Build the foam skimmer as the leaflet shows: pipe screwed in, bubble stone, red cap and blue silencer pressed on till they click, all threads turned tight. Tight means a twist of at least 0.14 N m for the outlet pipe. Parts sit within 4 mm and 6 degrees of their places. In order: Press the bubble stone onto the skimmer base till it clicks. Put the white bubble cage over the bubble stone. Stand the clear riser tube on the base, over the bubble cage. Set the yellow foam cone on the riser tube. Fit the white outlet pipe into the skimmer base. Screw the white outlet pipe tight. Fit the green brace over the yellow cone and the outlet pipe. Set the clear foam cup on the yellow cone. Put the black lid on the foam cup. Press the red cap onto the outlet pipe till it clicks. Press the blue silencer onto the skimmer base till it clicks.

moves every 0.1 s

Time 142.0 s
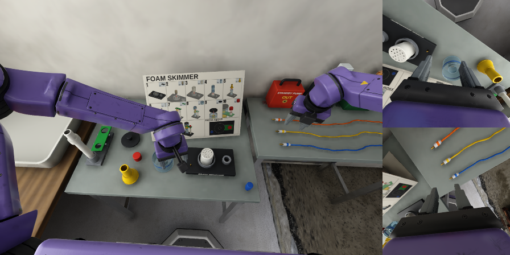C554 R592624347507598520591502459040e616537264 L483642317500600500404500471067e412544303 E503553

hold
L495499504500499500500
L490498510500498499505
L482496518500493498500
L476494524500487497503
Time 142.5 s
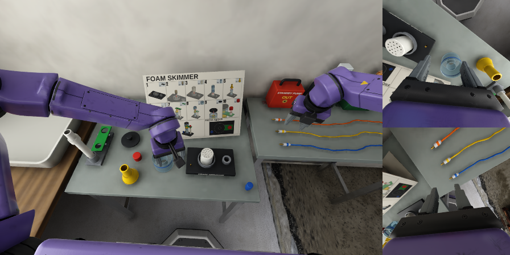C554 R592624347507598520591502459040e616537264 L479641321501600500406501467075e409544302 E503553

L475494525500481496500
L477494523500478495503
L481495519501477495500
L483495518501477495500
L485496516501476495500
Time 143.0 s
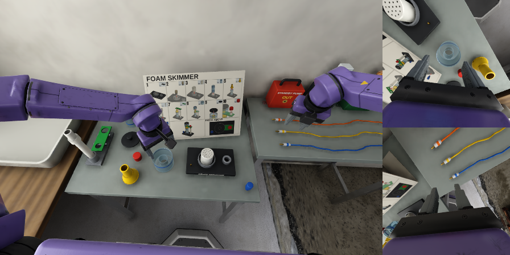C554 R592624347507598520591502459040e616537264 L470639330508600502421508439078e399546297 E503553

L485496516500476494505
L485496516500476494500
L485496516500476494500
L485496516500477495500
L485496516501477495504
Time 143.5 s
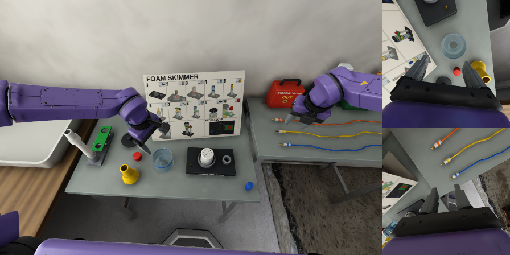C554 R593624347507598520591502459040e616537264 L464637336515599506448514416087e392549292 E503553

L485496516501477495500
L485496516501476494500
L485496516500476494500
L485496516500476494500
L485496516500477495500
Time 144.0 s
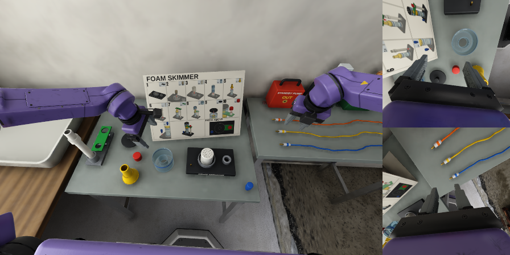C554 R593624347507598520591502459040e616537264 L458636343520597513481517403087e386551288 E503553

L485496516501477495500
L485496517501477495500
L484496517501476494500
L484496517500476494500
L484496516500476495500
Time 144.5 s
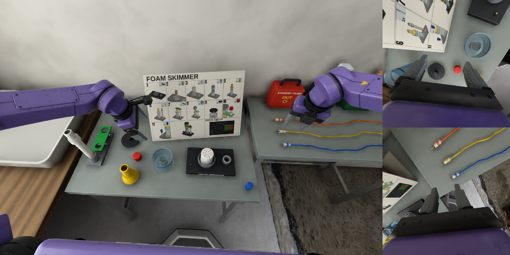C554 R592624347507598520591502459040e616537264 L451634350522595521517517403087e382553284 E503553

L485496516500477495500
L484496516501477495500
L484496516501476494500
L484496516501476494500
L484496516500476494500
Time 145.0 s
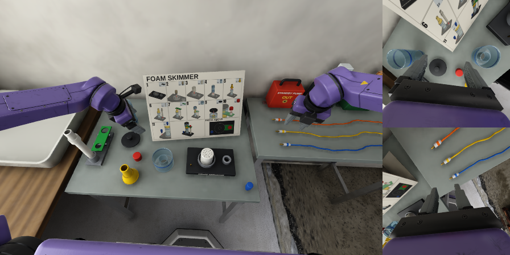C554 R592624347507598520591502459040e616537264 L444633357521593529551515415087e380555282 E503553

L484496517500477495500
L484496517500477495500
L484496516500477495500
L483495516501476494500
L483495516501476495500
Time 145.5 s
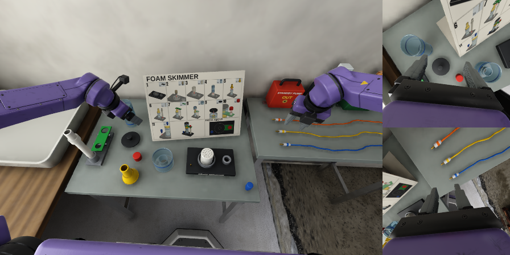C554 R592624347507598520591502459040e616537264 L438631364517592536577510437087e379556281 E503553

L482496516501476495500
L482496517500476495500
L481496518500477494500
L479495521500477494500
L475496525501478495500
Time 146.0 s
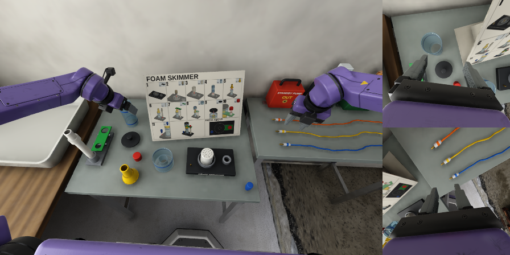C554 R592624347507598520591502459040e616537264 L429629372511590541595503468087e379556282 E503553

L472497528501481496500
L478502525501487497500
L486507518
L494507510
hold
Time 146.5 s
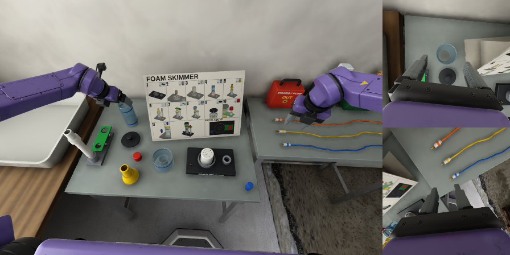C554 R592624347507598520591502459040e616537264 L422631380508590543598499482087e381557285 E503553

hold
hold
L500500500
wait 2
L500506503
L501512506
L502523511500499501500
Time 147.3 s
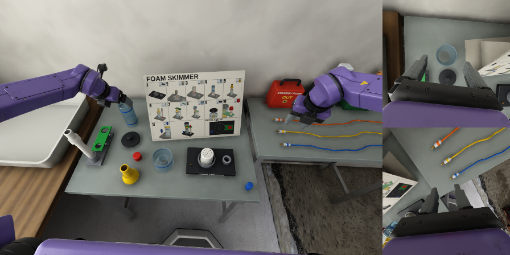C554 R592624347507598520591502459040e616537264 L422632382508590543598500482087e382558286 E503553

L503531515
L503534516
L503530515500500500500
L502523511
L501516508
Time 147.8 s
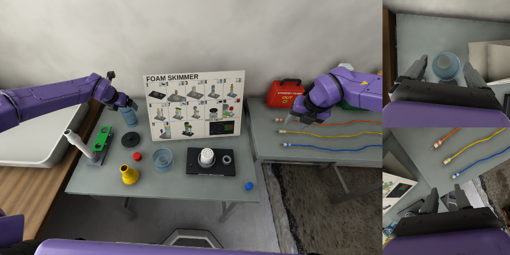C554 R592624347507598520591502459040e616537264 L423645387507590543598500482087e388562293 E503553

L501509504
L500504502
hold
hold
hold
L500500499500500500469
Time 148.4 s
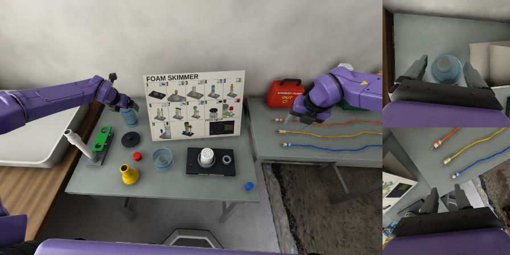C554 R592624347507598520591502459040e616537264 L424647389507590543598500482087e389564294 E503553

hold
hold
L500500500
hold
L500500500500500500493
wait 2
L500493499
L502485497
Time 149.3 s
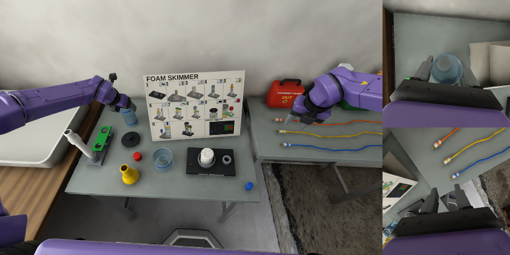C554 R592624347507598520591502459040e616537264 L424647388507590543598500482062e389563294 E503553

L507474487
L513466474
L520461461500502500500
L526460453500505500500
L534463449499509500500
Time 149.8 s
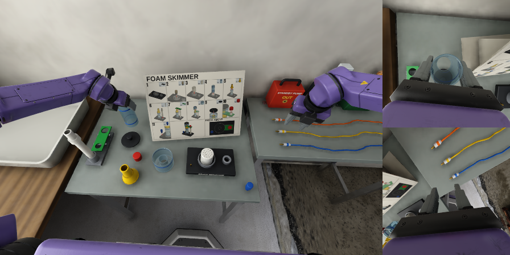C554 R592624347507598520591502459040e616537264 L429633378508590544598500480062e383556286 E503553

L540468449499512500500
L547474451499514500500
L552479453499515500500
L556483455500516500500
L558485456500516500500
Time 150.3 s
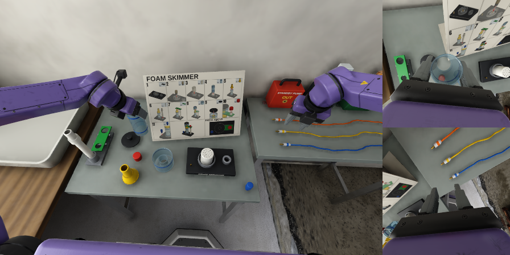C554 R593624347507598520591502459040e616537264 L449622357516590541593501462062e380551280 E503553

L560487458500517500500
L561489460499517500500
L565494467499517500500
L568499474500516500500
L571503480500516499500
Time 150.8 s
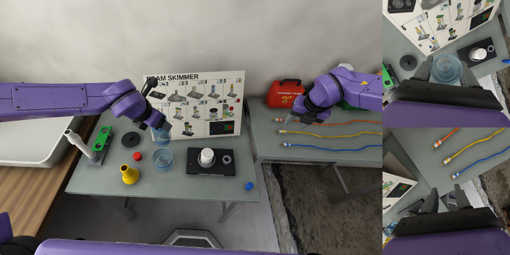C554 R593624347507598520591501459040e616537264 L475618342525590536581501442062e389545288 E503553

L572506483500516499500
L573506485500516499500
L572507486500515499500
L569506486500511499500
L562507487500508499500
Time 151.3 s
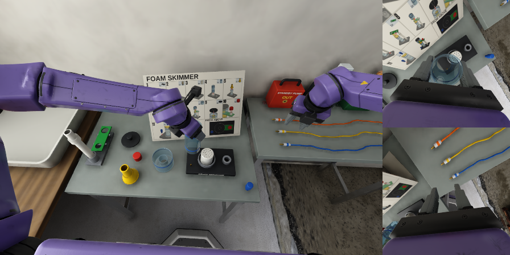C554 R592624347507598520591501459040e616537264 L504621336532590530567501426062e410543302 E503553

L545509490
L527511493
L512510497
hold
hold
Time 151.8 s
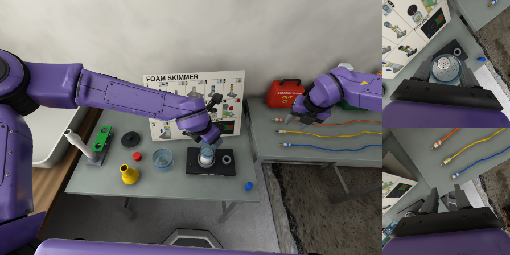C554 R592624347507598520591502459040e616537264 L516625333533590528564500423062e421545306 E503553

hold
hold
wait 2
L499500499
L499502499
L499504499
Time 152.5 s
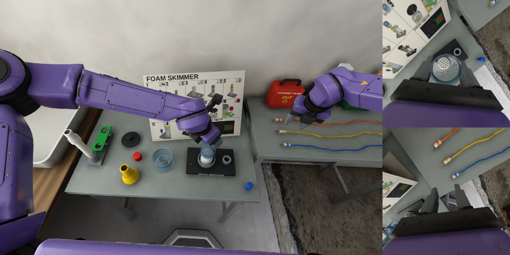C554 R592624347507598520591502459040e616537264 L516625333534590529564500423062e421545306 E503553

L499506500
L500506500
L500506500
L500506500
L500506500
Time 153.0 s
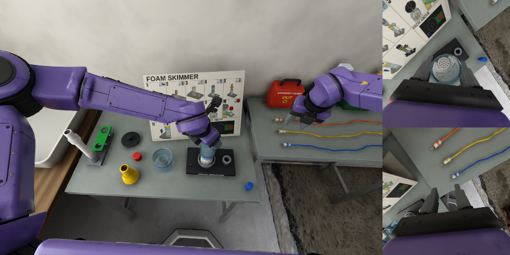C554 R592624347507598520591502459040e616537264 L516628333533590528564500423062e421546307 E503553

L500507500
L500507499
L500507499
L500506499
L500506500
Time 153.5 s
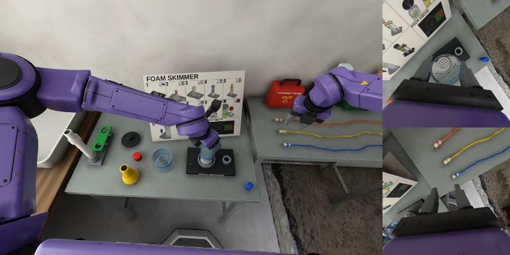C554 R592624347507598520591502459040e616537264 L516631333534590528564500423062e422548307 E503553

L500506500
L499507500
L499507500
L500507500
L500506500
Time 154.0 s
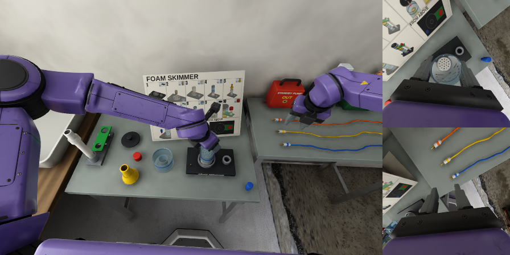C554 R592624347507598520591502459040e616537264 L516634333533590528564500423062e422549308 E503553

L500506500
L500506500
L500507499
L500507500
L500507500
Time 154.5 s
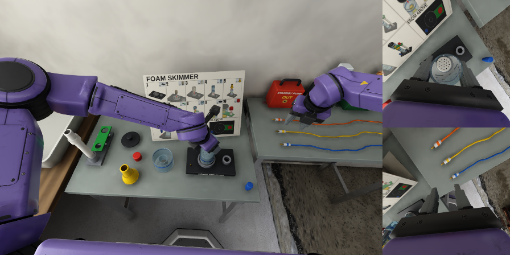C554 R592624347507598520591502459040e616537264 L516637333534590528564500423062e423551309 E503553

L499506500
L499506500
L500506499
L500507500
L500507500
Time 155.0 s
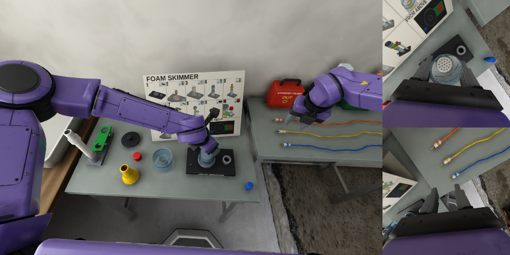C554 R592624347507598520591502459040e616537264 L516640333533590528564500423062e423552309 E503553

L500506500
L500506499
L500506499
hold
hold
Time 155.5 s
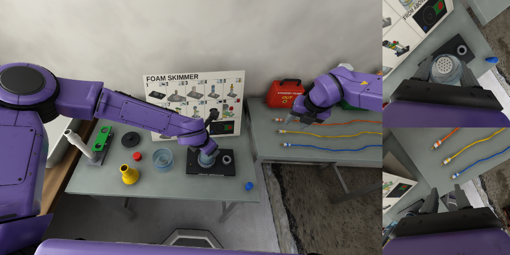C554 R592624347507598520591502459040e616537264 L516642333534590529564500423062e424554310 E503553

hold
L500500500
hold
hold
hold
L500500500500500500513
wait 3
R498500499 L499499499
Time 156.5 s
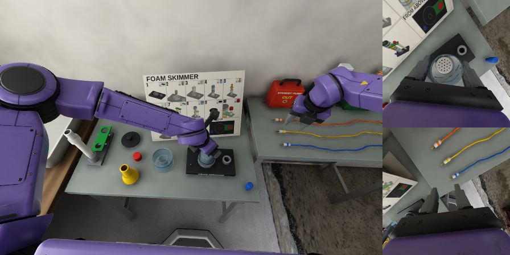C554 R592624347507598520591502459040e616537264 L516642333534590529564500423075e424554310 E503553

R493500497 L497495497
R483500494500499500506 L494488495
R469499490501497500500 L490478493
R455499485501495500508 L484468493
R444499481502491501500 L474459496
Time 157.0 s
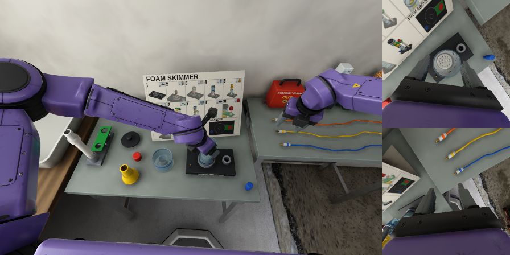C554 R584624344507598520592502461055e614535264 L513636331534590529564500423075e420550308 E503553

R437499479502487501505 L464455502
R435499479503482501500 L456456509
R435499480504479502500 L452458514
R437500480504477502500 L450460518
R439500480504477503500 L449462520
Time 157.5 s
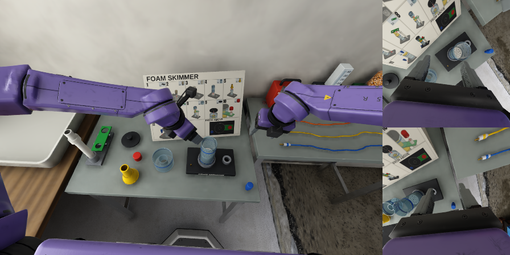C554 R557623335500597526599504485060e610532268 L496618335534590529564500423075e401543297 E503553

R439500480504476502500 L449462520
R439499480504476502500e480492516 L449462520
R439499480505476502500e477492517 L448462521
R439500481505476503500e476493518 L448462521
R439500481504476503500 L448462521
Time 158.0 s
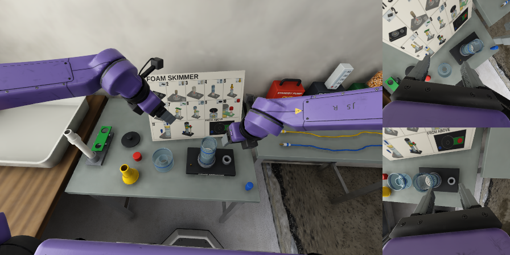C554 R532623327488595530598506520060e601528275 L475602343534590529564500423075e385544283 E503553

R439501482504476503500 L449462521
R438501482504476502500 L449462521
R438502483505476502500 L449463520
R437503484505476502500 L452465519
R437505485505477503500 L458470516
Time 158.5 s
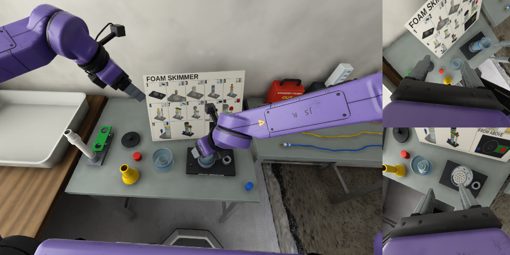C554 R508624320477593530587506550060e587527285 L455587351534590529564500423075e378545274 E503553

R437507486504476503500 L469477512
R438509488504476503500 L480485508
R438512491504476502500e455513521 L490492505
R438514493505477502500e453515519
R437516495505477502500e452519518
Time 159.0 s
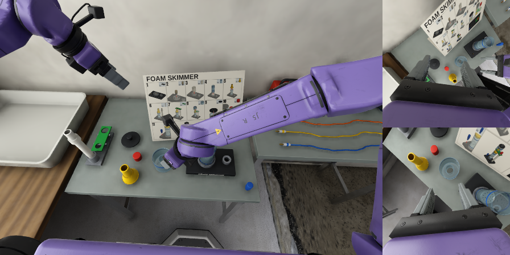C554 R480629314464590524562504578060e569532294 L445579355534590528564500423075e378545273 E503553

R435516495505477503500e453523516
R434517495504480503500
R434518496503483502500
R438519497503488502500
R446519498502492501500
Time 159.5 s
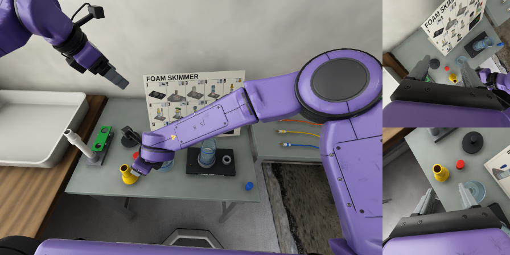C554 R452636312456588517538501592060e548543300 L445579355533590529564501423075e378545273 E503553

R461517500
R476514502
R489508503
hold
hold
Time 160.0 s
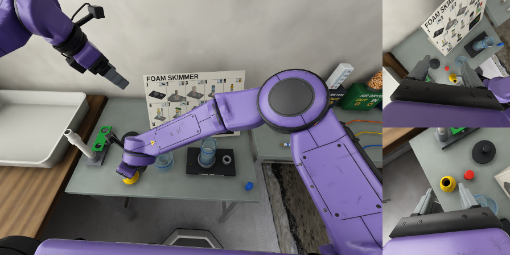C554 R442641312455588517535500594060e539550300 L445579355533590529564500423075e378545273 E503553

hold
hold
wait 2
R498505501
R494512502
R489522504e489523503
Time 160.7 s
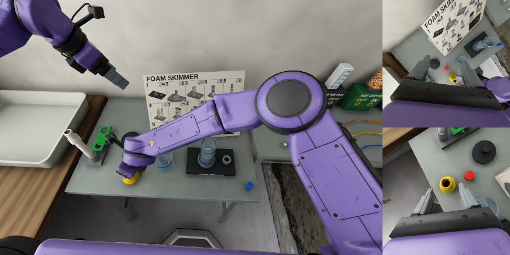C554 R441643313455588517535500594060e537551300 L445579355533590529564500423075e378545273 E503553

R485529507e490535505
R485530506e492542506
R487526506e495537504 L500500500
R490519504501499501500e498531503
R493514502e498521501
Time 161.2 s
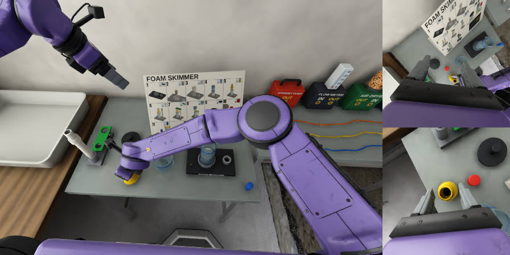C554 R435654315455588517535500594060e534566302 L445579355534590529564500423075e378545273 E503553

R496508501e498512500
Re498506500
hold
hold
hold
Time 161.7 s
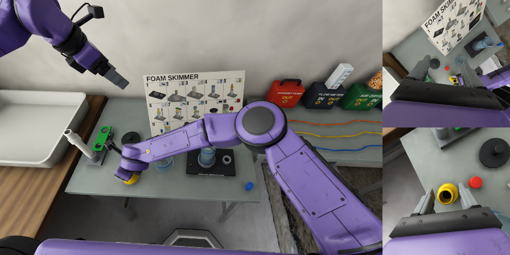C554 R434656315454587517534500594060e534569302 L445579355534590529564500423075e378545273 E503553

R500500500500501500467
R500500500
hold
hold
hold
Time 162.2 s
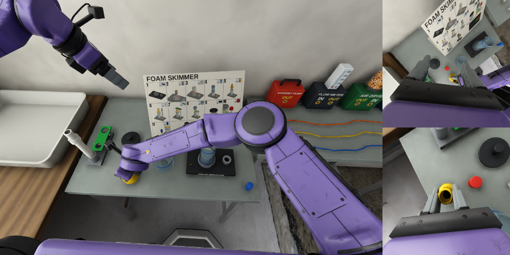C554 R434656315454587517535500594031e534569302 L445579355534590529564500423075e378545273 E503553

hold
hold
R501494500500500500496
R502487500
R511476500
R521468499
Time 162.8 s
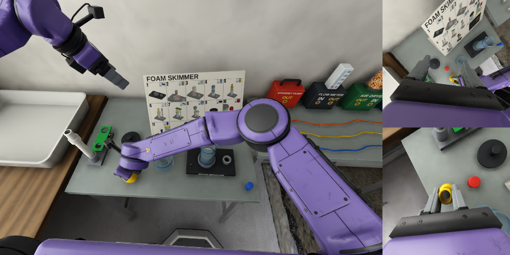C554 R435653315454587517535500594029e535567302 L445579355534590529564500423075e378545273 E503553

R534462499499502500500
R543459500499505500500
R549458501499509500500
R551458501500511500500
R553459502500513500500
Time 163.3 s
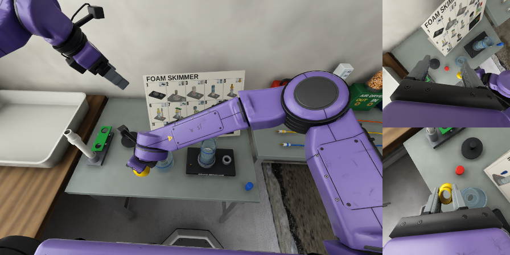C554 R452636316455587521543500591029e553552304 L445579355534590529564500423075e378545273 E503553

R553460502500513499500
R554461503500513499500
R555463505499514499500e550470481
R557467510499514500500
R558471515500514500500
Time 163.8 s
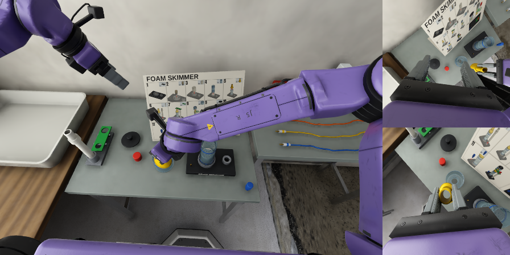C554 R475620318460587529559500581029e574539298 L445579355534590529564500423075e378545273 E503553

R560475518500514500500
R560478521500513499500
R561482523499513499500
R559487525499511499500
R555496525499509500500
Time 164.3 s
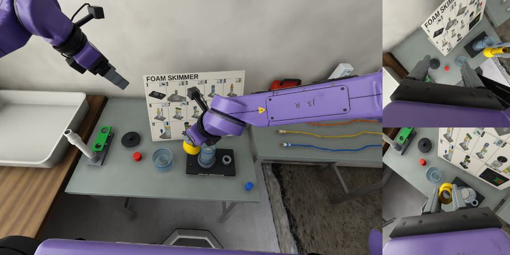C554 R500611326467587536573500568029e596537287 L445579355534590529564500423075e378545273 E503553

R547503524500506500500
R533510518
R518512511
R507510505
hold
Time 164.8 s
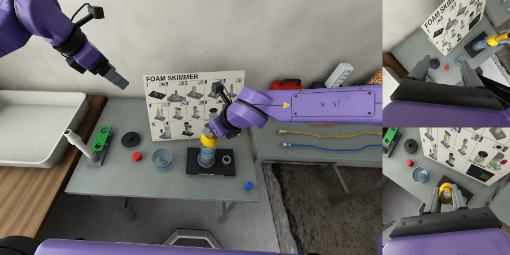C554 R513614333468587537576500565029e604541282 L445579355533590529564500423075e378545273 E503553

hold
hold
hold
hold
hold
hold
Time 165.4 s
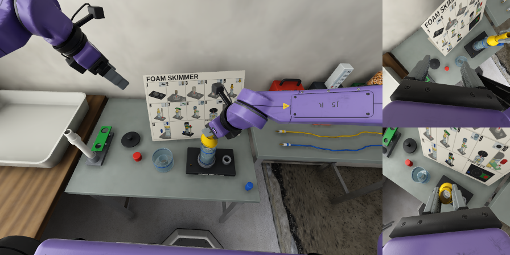C554 R513614333468587537577500564029e604541282 L445579355534590529564500423075e378545273 E503553

R500502500500500498500
R501504500
R501506500500500498500
R500506500
R500506500
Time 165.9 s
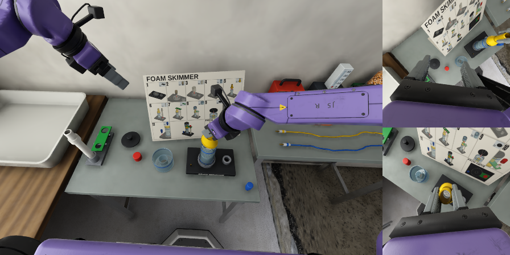C554 R513616333470588537576498564029e603541283 L445579355534590529564500423075e378545273 E503553

R500506500
R500507500
R500507500
R500506500
R500506500
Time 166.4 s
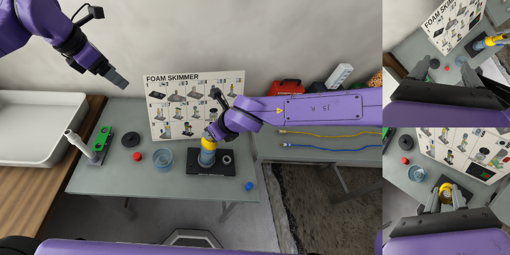C554 R513619334470588537576498564029e603541284 L445579355534590529564500423075e378545273 E503553

hold
hold
R500500500
hold
R500500500
hold
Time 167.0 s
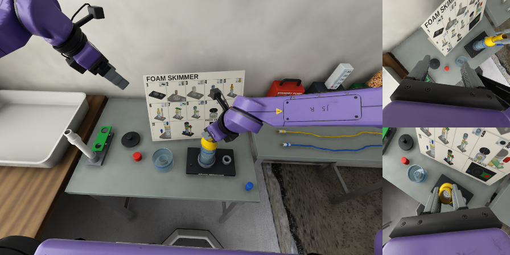C554 R513619334470588537576498564029e603542285 L445579355534590529564500423075e378545273 E503553

hold
hold
R501500499500500500519
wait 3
R500498499 L498501499
R502494498 L494504497
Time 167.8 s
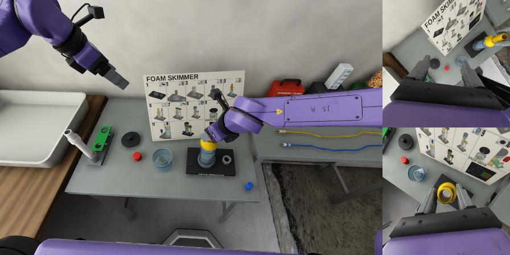C554 R513619333470588537576498564048e603542284 L445579355534590529564500423075e378545273 E503553

R504487495 L485509494499499501493
R508478491 L472516488496497503500
R516473490 L459523482493494505491
R532476493 L449529478490490508500
R546485500 L443533476488488511493
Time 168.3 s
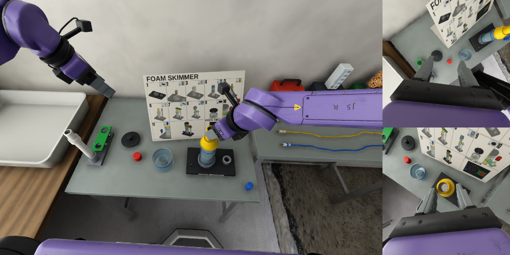C554 R519611331470588538576498564048e609540277 L432587350528593525569499427059e373550267 E503553

R556498507 L441535474486487512500
R561507513 L440535474485486513500
R562513516499500499500 L440535474485486513500
R562514517 L440534474485486512500
R562515517 L444534475487488510500
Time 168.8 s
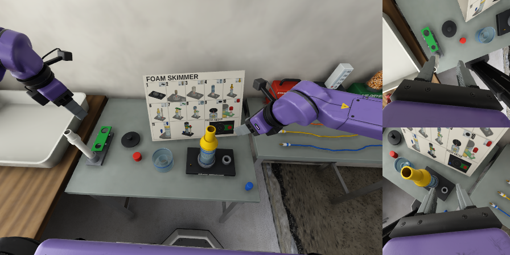C554 R543612335470588537576499565048e623550262 L407601340508599509582498443052e368559259 E503553

R562515517 L452532479490491508500
R563515517 L468527486
R563515517 L483521492
R563515517 L493512497499499502500
R561515516 L498506499
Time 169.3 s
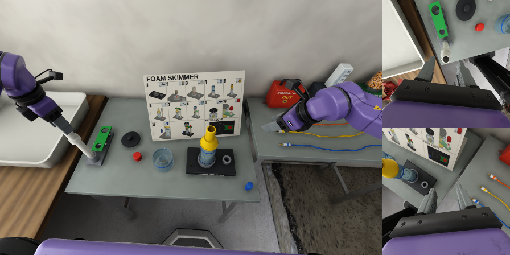C554 R569618343470588537576498565048e630560251 L394612334501600500586499449052e366566255 E503553

R557514515
R549511514
R537508510
R524505507
R513503503
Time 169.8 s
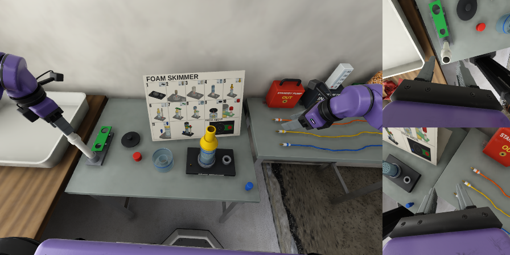C554 R588623348470588537576499565048e631564248 L394612334500600500586500450052e366566255 E503553

hold
hold
hold
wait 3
L500504500
L500509500
